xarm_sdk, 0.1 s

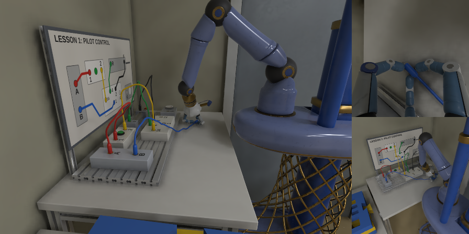R 392 -167 6, -19 -52 -83, 29 78 -55, 26, tips 0 -22 133, 18 9 132, -18 9 132. Base. Camera 375 848 378, 12 -94 -32, -99 -12 -1
arm.set_servo_cartesian([391.6, -166.7, 6.1, -146.6, 0.0, 159.5])
arm.set_gripper_position(156)
arm.move_thumb(0.0, -22.5, 132.5)
arm.move_index(18.3, 9.0, 131.5)
arm.move_middle(-18.2, 8.7, 131.7)
base.move(0.0, 0.0, 0.0)

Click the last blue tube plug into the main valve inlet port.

arm.set_servo_cartesian([391.9, -166.5, 0.1, -146.2, 0.0, 159.5])
arm.set_gripper_position(202)
arm.move_thumb(0.0, -19.4, 132.6)
arm.move_index(19.8, 14.1, 134.5)
arm.move_middle(-19.7, 13.8, 134.7)
base.move(0.0, 0.1, 0.0)
